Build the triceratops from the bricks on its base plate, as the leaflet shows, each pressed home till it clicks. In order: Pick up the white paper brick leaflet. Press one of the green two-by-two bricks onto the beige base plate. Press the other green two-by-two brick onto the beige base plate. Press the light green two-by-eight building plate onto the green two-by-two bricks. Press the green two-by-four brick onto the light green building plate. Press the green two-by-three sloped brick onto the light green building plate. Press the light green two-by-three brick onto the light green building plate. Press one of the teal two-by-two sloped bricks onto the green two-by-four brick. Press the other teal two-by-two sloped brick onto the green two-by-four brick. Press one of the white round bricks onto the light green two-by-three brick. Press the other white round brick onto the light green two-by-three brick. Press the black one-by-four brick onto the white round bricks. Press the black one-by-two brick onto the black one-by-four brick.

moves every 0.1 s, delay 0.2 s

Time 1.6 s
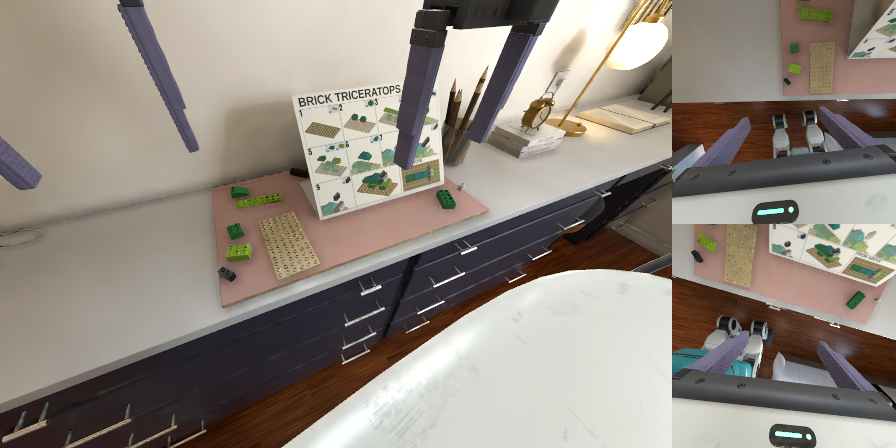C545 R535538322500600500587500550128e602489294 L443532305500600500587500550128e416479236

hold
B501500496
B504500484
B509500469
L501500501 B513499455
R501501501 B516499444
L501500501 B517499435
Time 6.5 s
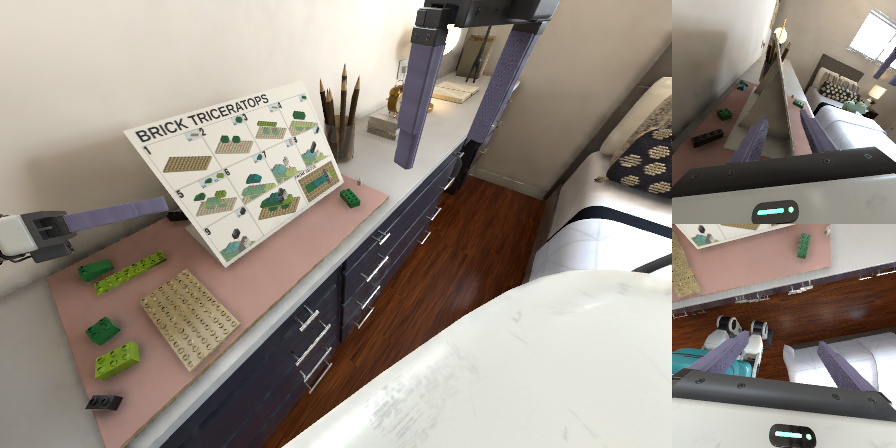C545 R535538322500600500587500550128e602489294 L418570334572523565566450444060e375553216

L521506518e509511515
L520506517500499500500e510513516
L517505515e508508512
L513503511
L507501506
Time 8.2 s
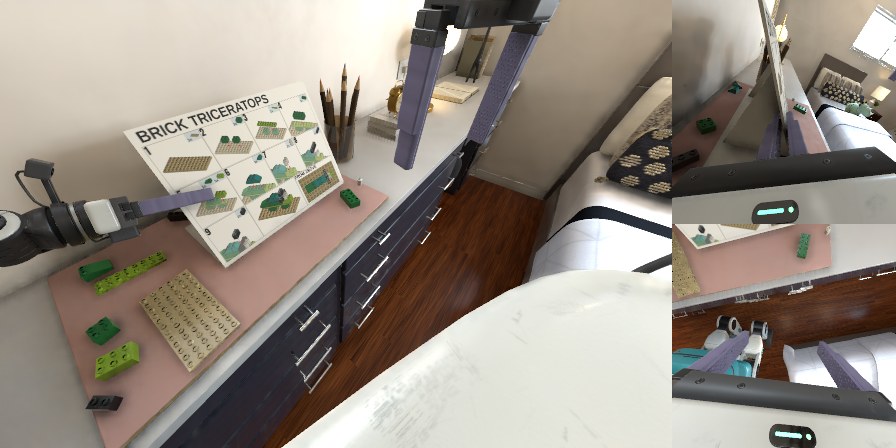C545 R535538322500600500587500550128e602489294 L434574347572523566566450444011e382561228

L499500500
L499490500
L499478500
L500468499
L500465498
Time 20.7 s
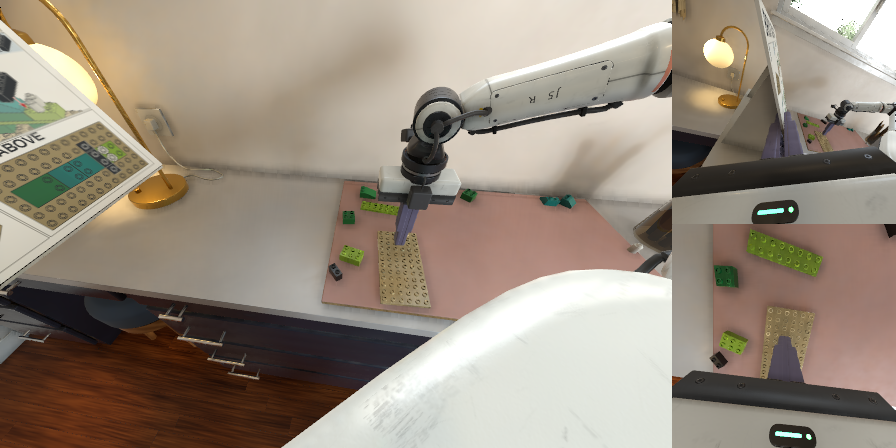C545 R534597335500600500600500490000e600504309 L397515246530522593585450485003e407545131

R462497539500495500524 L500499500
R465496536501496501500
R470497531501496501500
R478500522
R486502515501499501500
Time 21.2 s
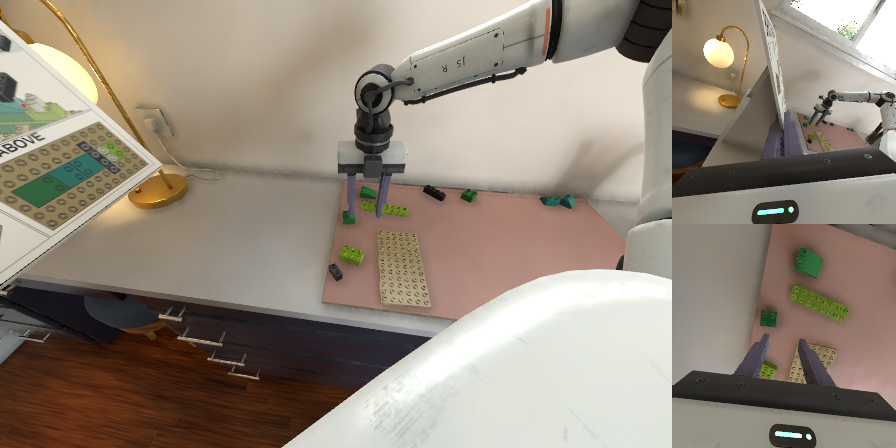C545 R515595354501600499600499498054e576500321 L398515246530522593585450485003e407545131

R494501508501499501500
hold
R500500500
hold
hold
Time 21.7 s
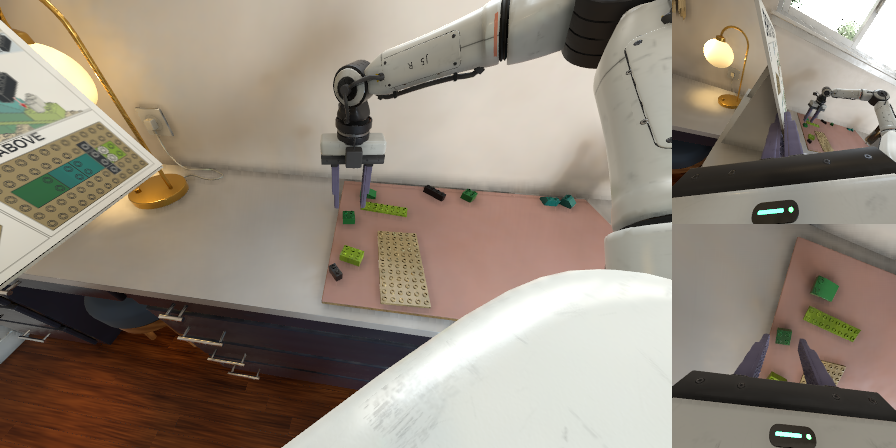C545 R508595361500600500600500502054e568501324 L398515246530522593585450485003e407545131

R500511499
R500523498500501500500
R500525499
R500520500500500500460
R500511500500500500460
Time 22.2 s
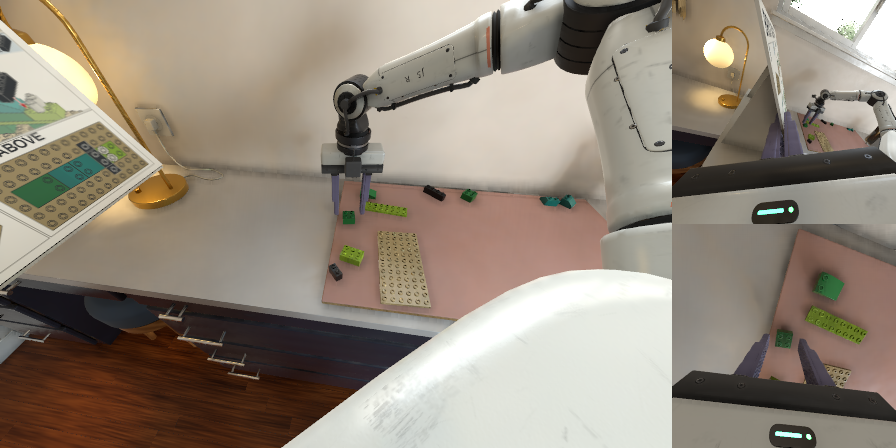C545 R508601361500600500600500501054e567503325 L398515246530522593585450485003e407545131

R500503500500500501460
hold
R501500500500500500467
hold
R500498500
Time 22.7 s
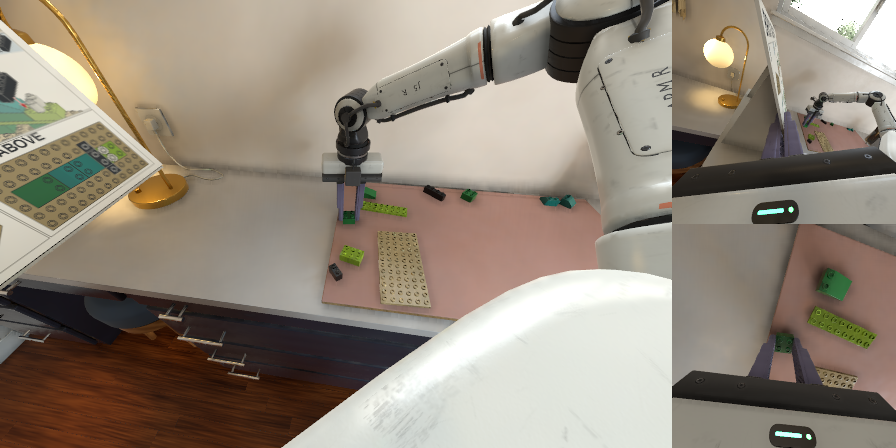C545 R508605361500600500600500501031e566505326 L398515246530522593585450485003e407545131

R500488500
R501478499e507494496
R506475494500501500500
R514479486500502500500
R526488475500503500500
R536496465500504499500
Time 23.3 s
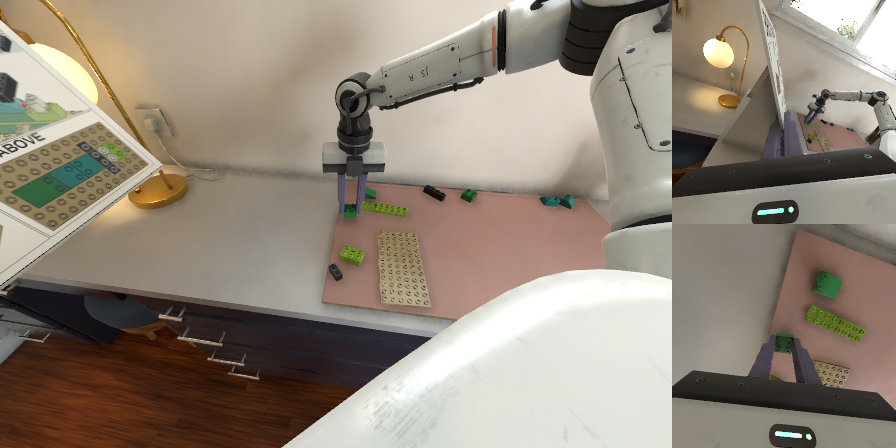C545 R509598360500600500600500500031e569502324 L397515246530522593585450485003e407545131

R541500460499504499500
R541501459499504499500
R536504464499504499500
R529508471499504499500
R518513482
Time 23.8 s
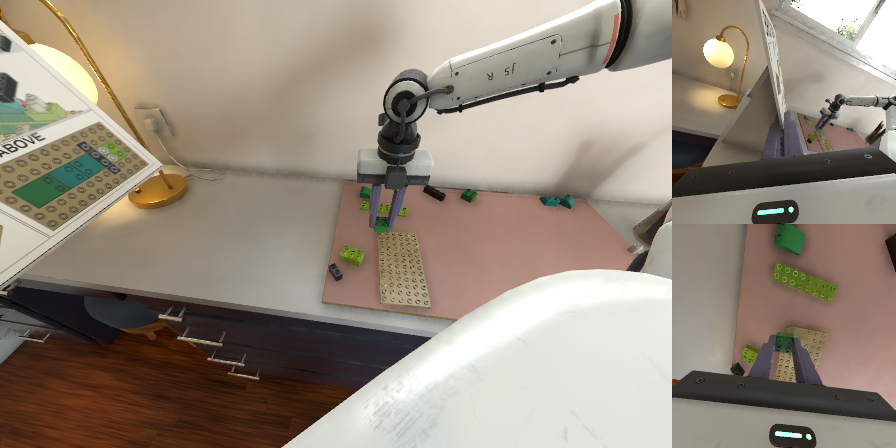C545 R525595344500600501600500494031e592501313 L397515246530522593585450485003e407545131

R508516491e508512500
R503511497e503508502
Re500502501
hold
hold
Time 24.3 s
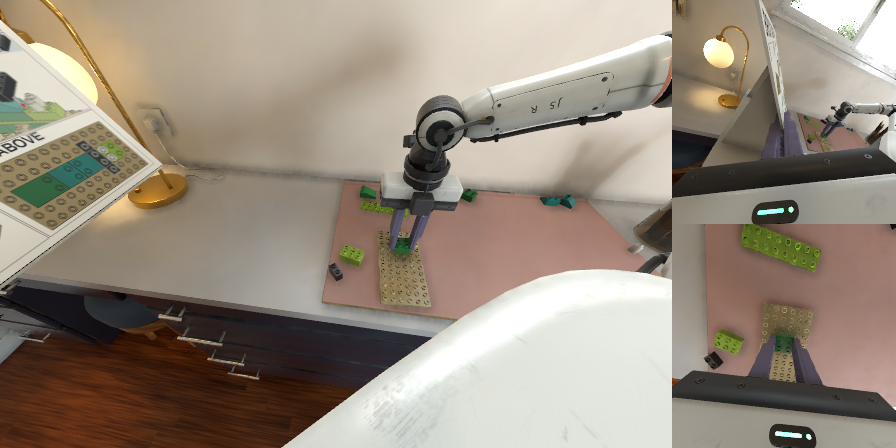C545 R536601332500600500599500490031e602507309 L398515246530522593585450485003e407545131

hold
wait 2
R500502500500501501500
R501505500
R501506500
R500505500
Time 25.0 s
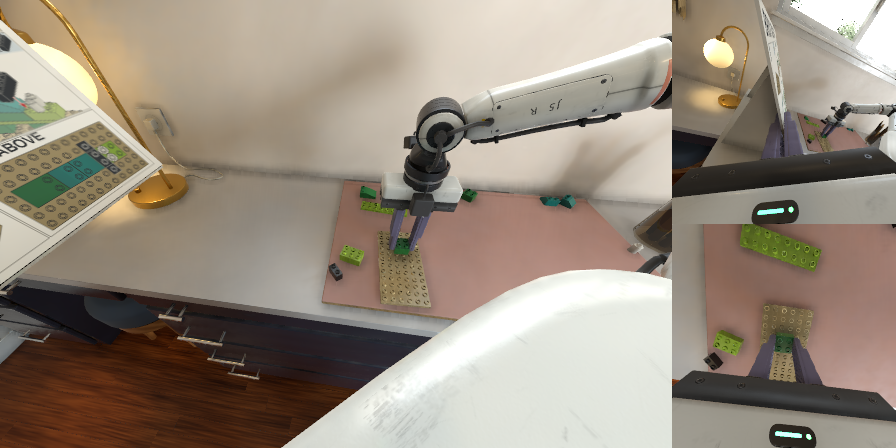C545 R536601333500600500599500489031e602507309 L398515246530522593585450485003e407545131

R500503500
R500501501
R500501500
R499502499
R500502498
hold
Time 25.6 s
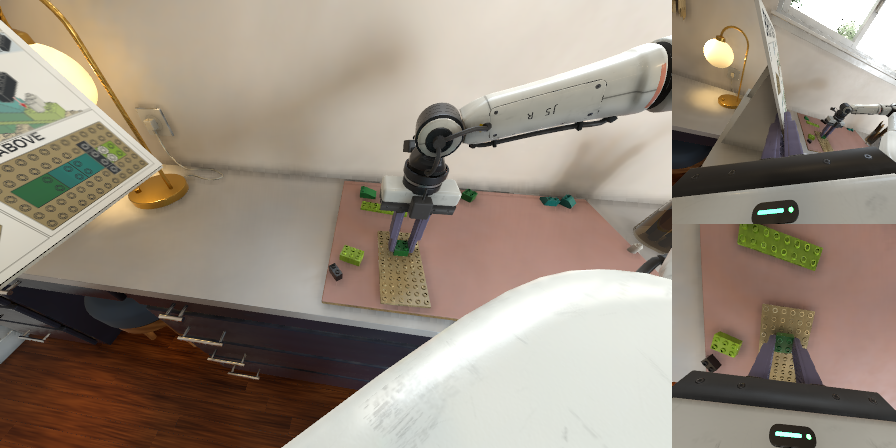C545 R536603333500600500599500489031e602508309 L398515246530522593585450485003e407545131

R502502499
R502502500
R501502501
R500504502
R500506501
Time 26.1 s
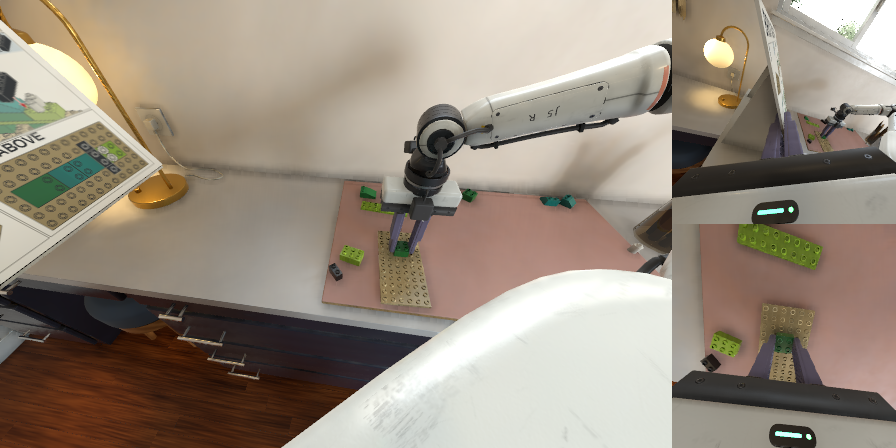C545 R536603332499600500599501489031e603508309 L398515246530522593585450485003e407545132

R500508500
R500509500
R500510500
R500511500
hold
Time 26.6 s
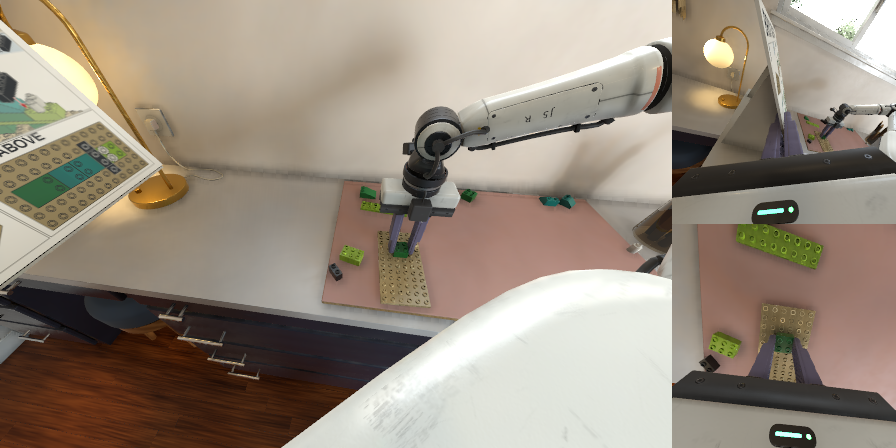C545 R536604333500600500599500489031e602508310 L398515246530522593585450485003e407545132

hold
R500506500
R500501500500500500510
R500500500
hold
hold
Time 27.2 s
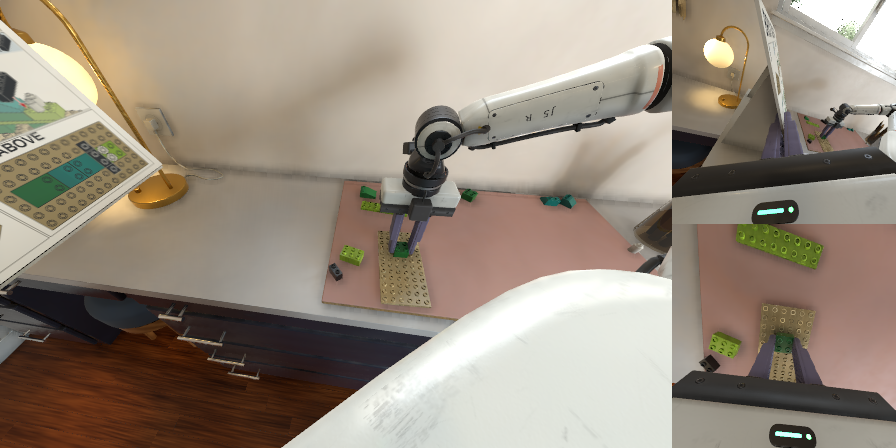C545 R536604332500600500599500489031e602508310 L398515246530522593585450485003e407545131

R500498500
R500488500
R502478502500501500513
R513478511501505500500
R526485522502509499500
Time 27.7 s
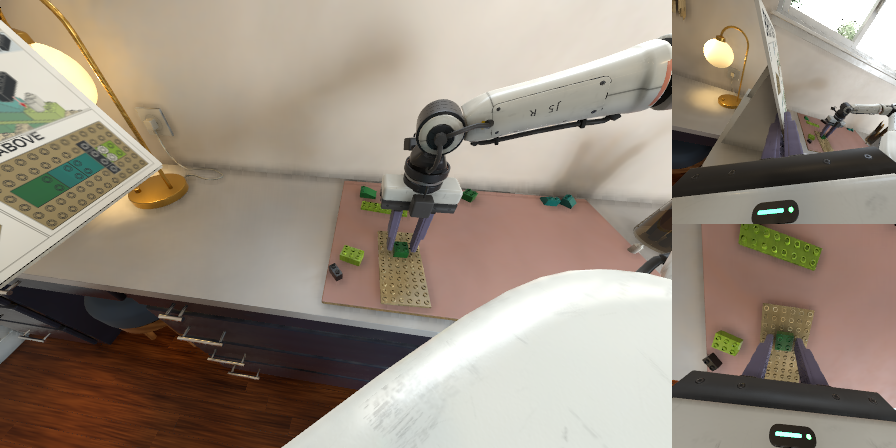C545 R536600332500600500599500489051e602507309 L398515246530522593585450485003e407545131

R538493532503513499500
R545497539504516499500
R548499541504517498500
R548500541504517497500
R549499541504517497500
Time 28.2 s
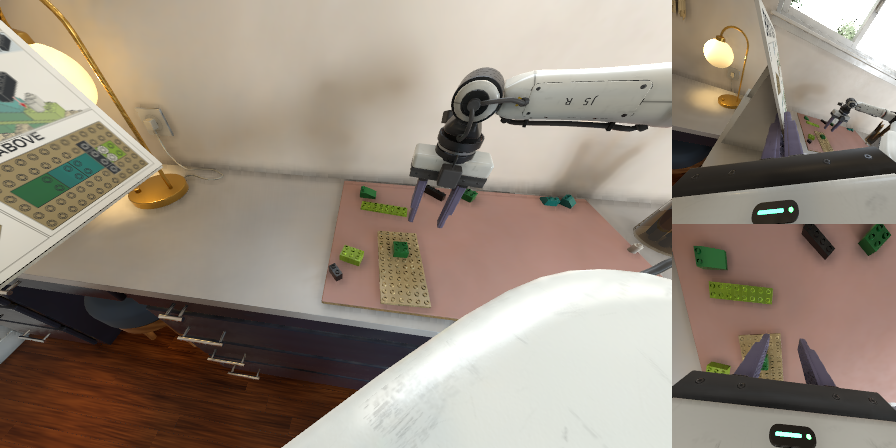C545 R554594348500600505594501467054e613517302 L397515246530522593585450485003e407545131

R550499541504517497500
R550499540504518497500
R549499540504518496500
R546499538504516496500
R541499534503514496500
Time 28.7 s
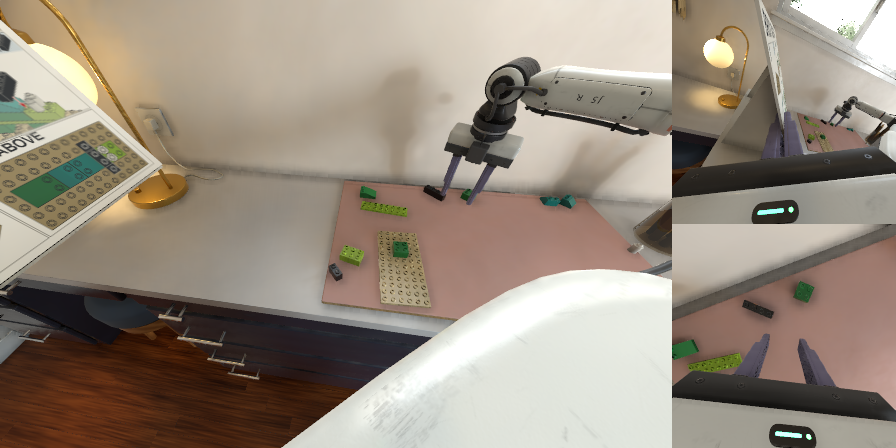C545 R581594370506599509579501438054e617524300 L397515246530522593585450485003e407545131

R530501526503510497500
R519502518502506498500
R510501510502503499500
hold
R500500501
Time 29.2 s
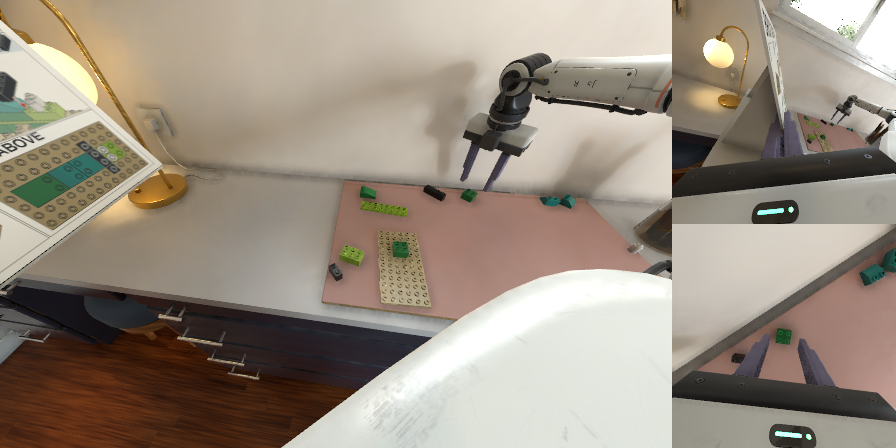C545 R598594383513599510565499424054e611517305 L398515246530522593585450485003e407545131

hold
hold
R501512500
R501523501
R501526501
R500520501500500500460
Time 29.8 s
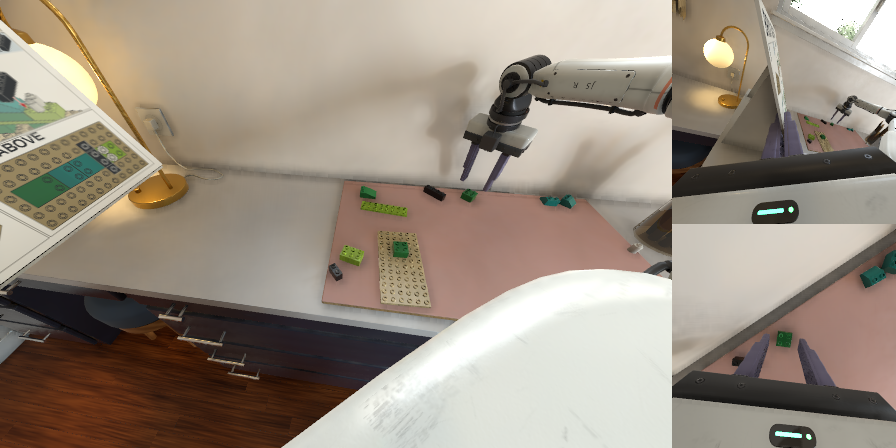C545 R598596384513598512565500424054e611518305 L398515246530522593585450485003e407545132

R500511500500500500460
R500503500500500500460
hold
R500500500500500500460
R500500500500500500490
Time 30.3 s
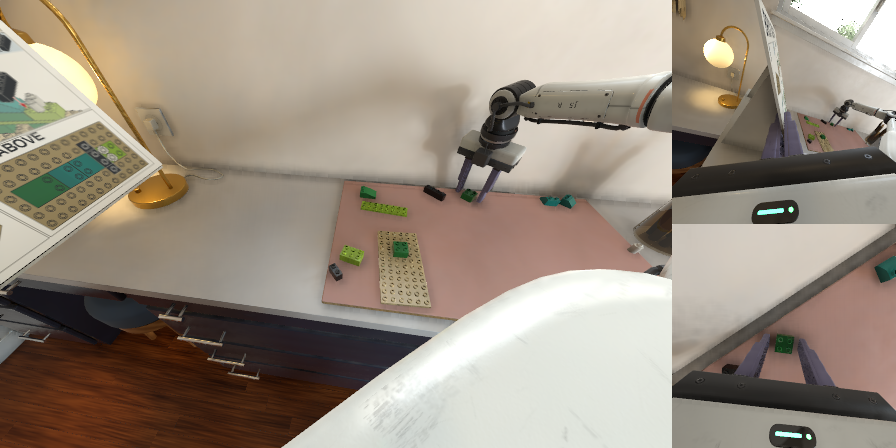C545 R598605384513598511565500424043e610520307 L398515246530522593585450485003e407545131

R500498500500500500490
R500488500500500500490
R499478499
R497473496500501500500
R492474491500503500500
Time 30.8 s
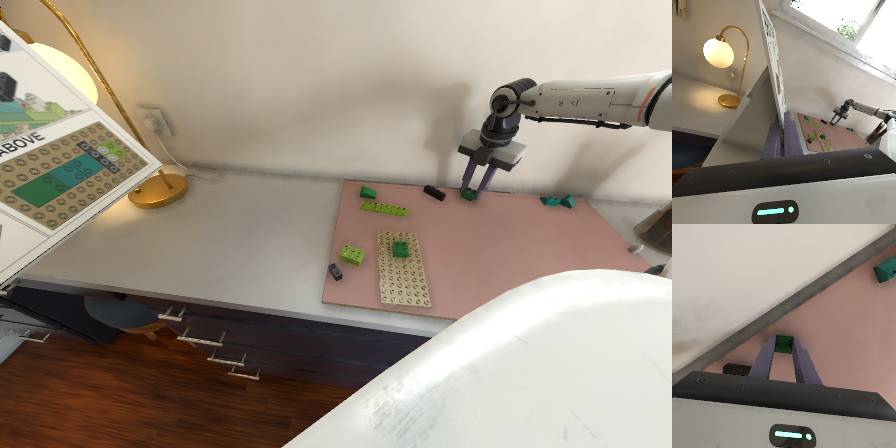C545 R598604384513598511565500424031e610519306 L398515246530522593585450485003e407545131

R481484478499508500500e507499491
R469495466499512500500e510505489
R463500459500514500500
R461500457499515500500
R460500456499515500500
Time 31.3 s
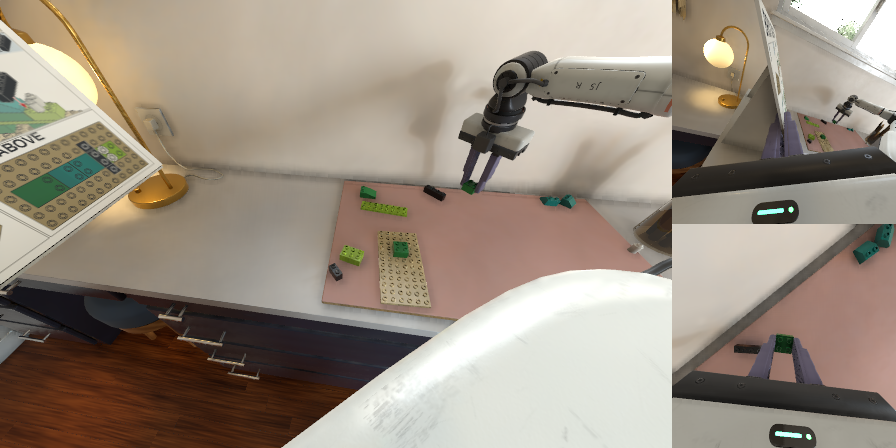C545 R591593377514598510558500419031e614518302 L398515246530522593585450485003e407545131

R460501456499515500500
R460501456499515501500
R459501456499515501500
R459500456499515501500
R459500456499515502500
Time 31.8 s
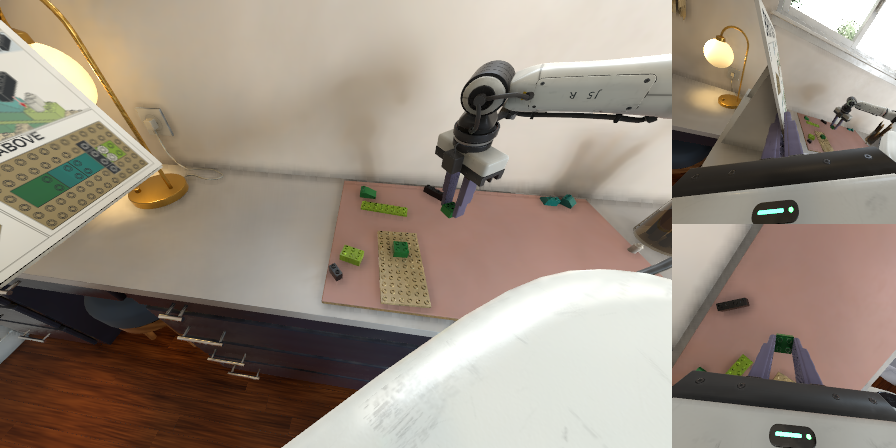C545 R568593352518598506531500405031e613513300 L398515246530522593585450485003e407545131

R459501456499515502500
R459501456499515501500
R462502459499514501500
R466504465499513502500
R476508476499509502500
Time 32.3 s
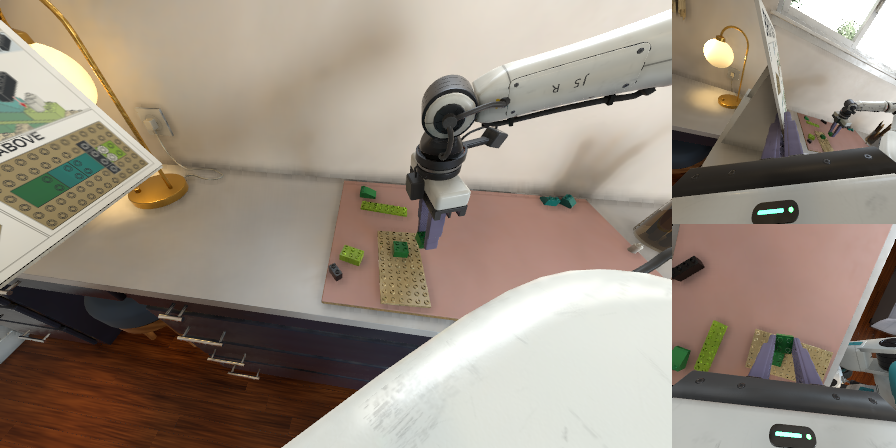C545 R545593328519598501503501400031e599499306 L398515246530522593585450485003e407545131

R486511486
R494508493499501501500
R498503498
hold
hold
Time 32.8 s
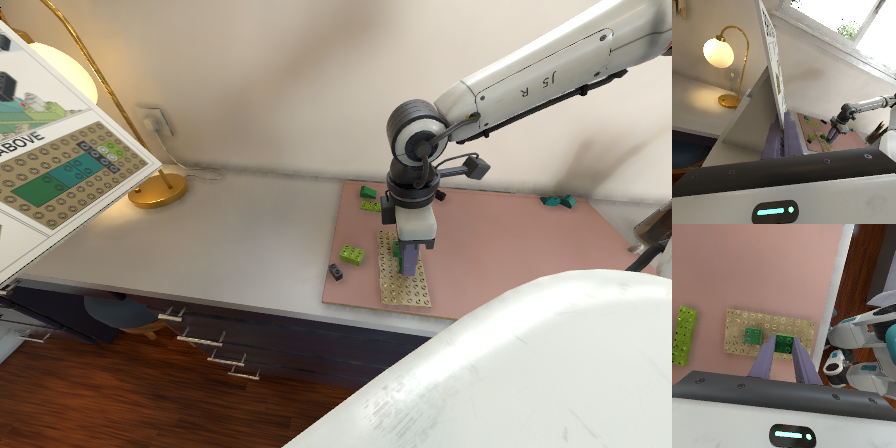C545 R535596316518598499490500401031e588493310 L398515246530522593585450485003e407545131

hold
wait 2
R501509500
R501518499
R501515500
R500508500
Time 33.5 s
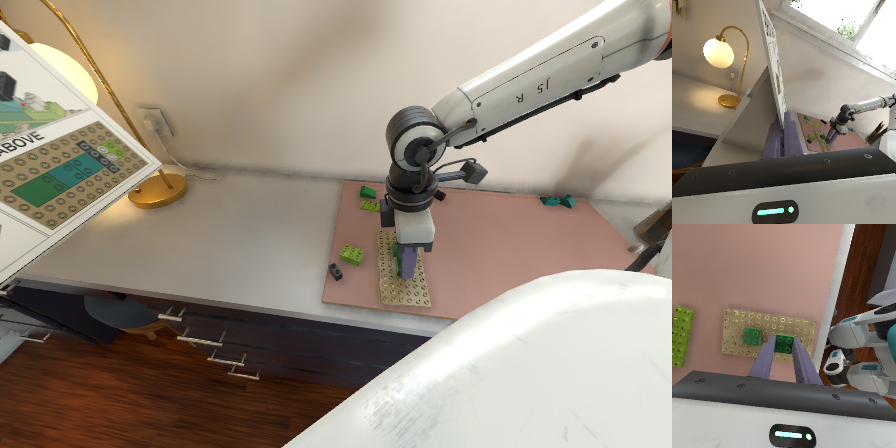C545 R535599316518598498490500401031e587493311 L398515246530522593585450485003e407545132

R500503501
R500501501
hold
R499501499
R499501498
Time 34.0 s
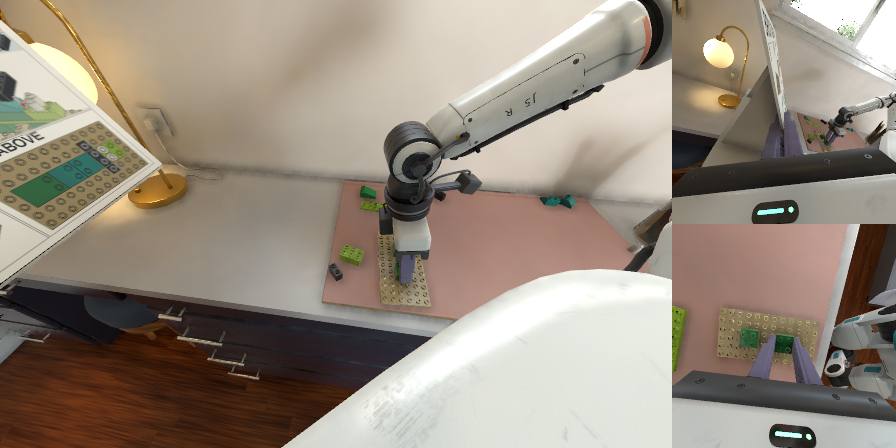C545 R535602317518598498490500401031e585494313 L398515246530522593585450485003e407545132

R500501498
R502502499
R503502500
R502503501
R500504502
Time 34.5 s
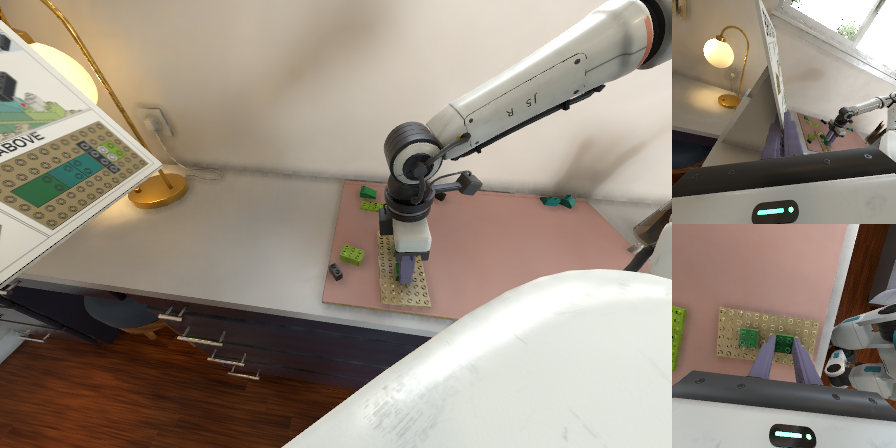C545 R535602316517598498490500401031e586494313 L398515246530522593585450485003e407545132

R499505501
R499508500
R499509500
R499510500
hold
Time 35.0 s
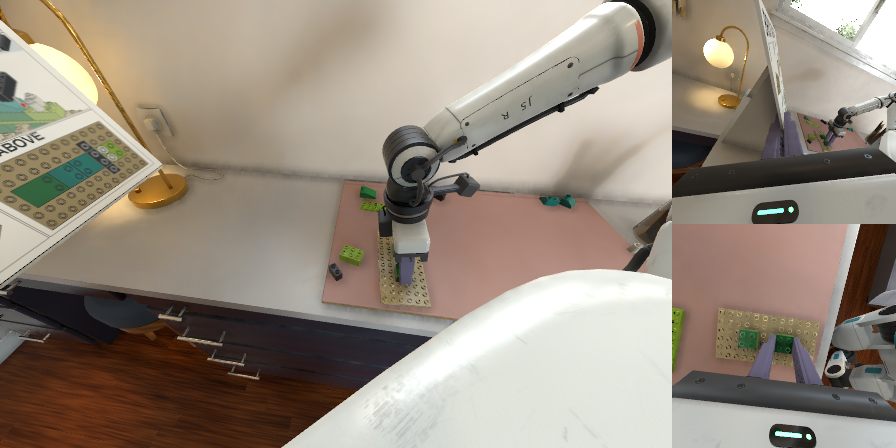C545 R535604317518598498490500401031e585495314 L397515246530522593585450485003e407545132

hold
hold
R499506500
R499501500500500501510
R499500500
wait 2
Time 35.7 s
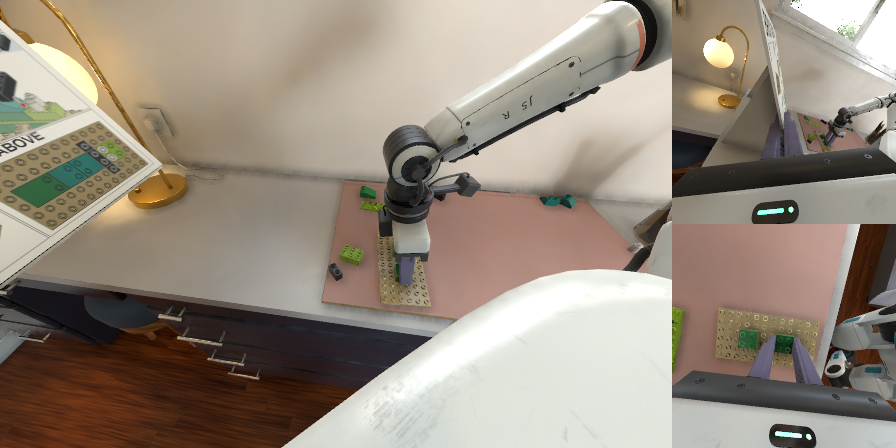C545 R535603316518598498490500401031e585495313 L398515246530522593585450485003e407545131

hold
hold
R500498500
R500489500
R500480502500500500513
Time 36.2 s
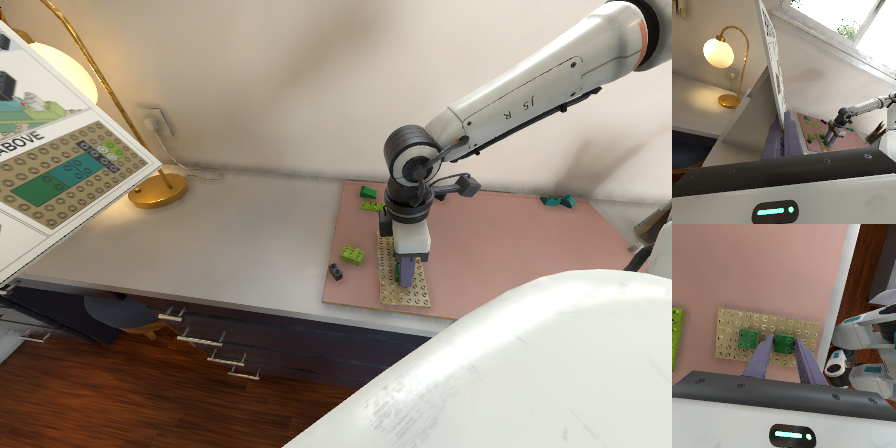C545 R535603316517598498490500401041e585495313 L398515246530522593585450485003e407545132

R500480512500501501500
R499485524500502502500
R499492538500503503500
R498498549501504504500
R498501554501505505500
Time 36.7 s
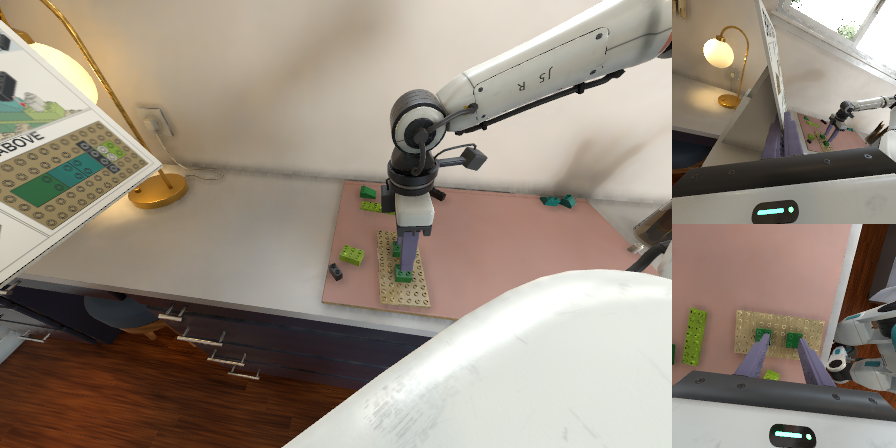C545 R534595324515599498488500401054e590494310 L398515246530522593585450485003e407545132

R498501555501504505500
R498500555502504505500
R498500554502504505500
R498501549502504504500e490512513
R498502542502504504500
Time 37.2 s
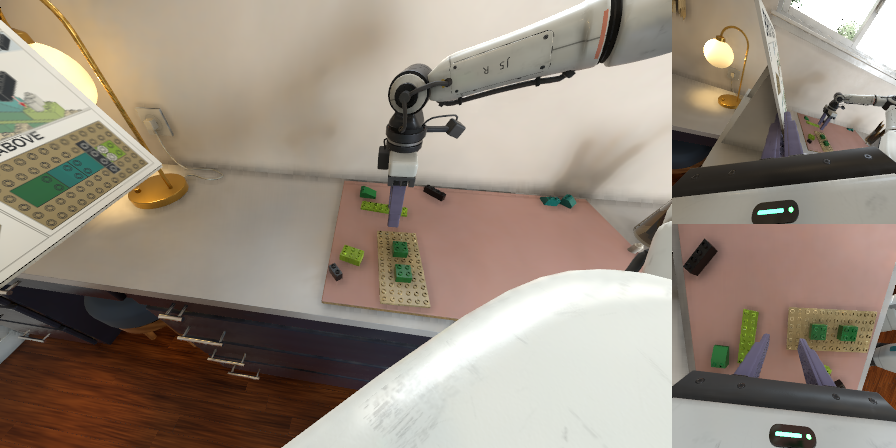C545 R534595353505600498479499402054e589499315 L398515246530522593585450485003e407545131

R498504531
R498506519502501502500
R499504509
R500501502501500500500
R500501500
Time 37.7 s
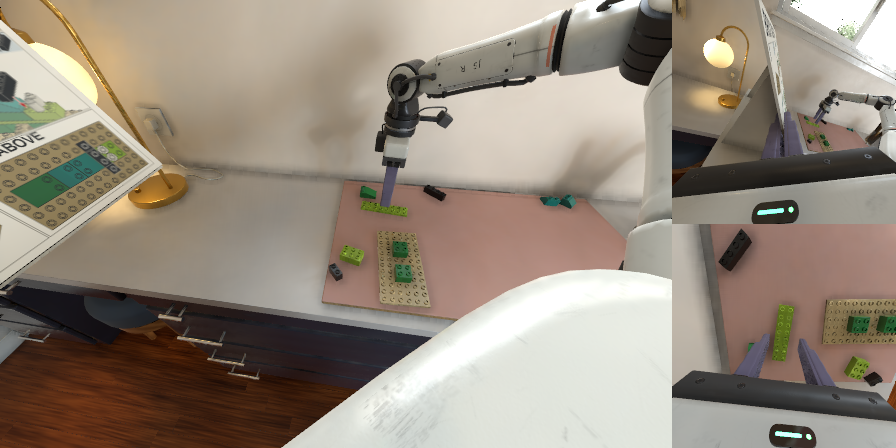C545 R533596371500600499475499403054e583505320 L398515246530522593585450485003e407545131

hold
hold
hold
R500511500
R500522500
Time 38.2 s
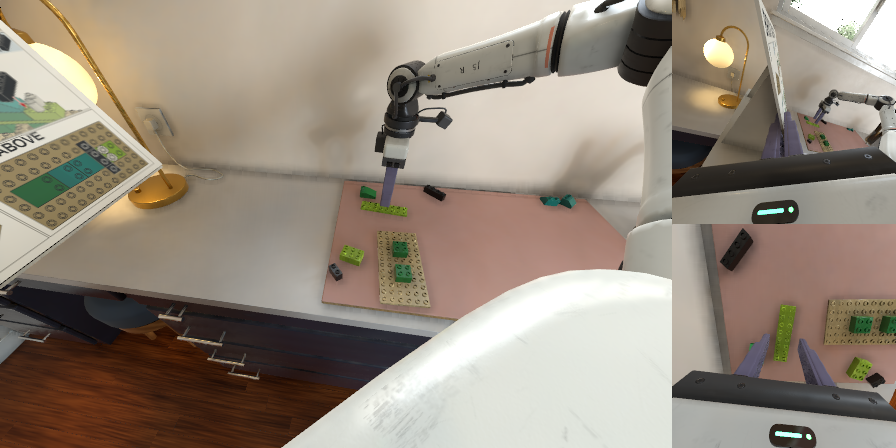C545 R533597371500600500475500403054e583505320 L397515246530522593585450485003e407545131

R501524500
R500519500500500500460
R500511500500500500460
R500504500500500500460
hold
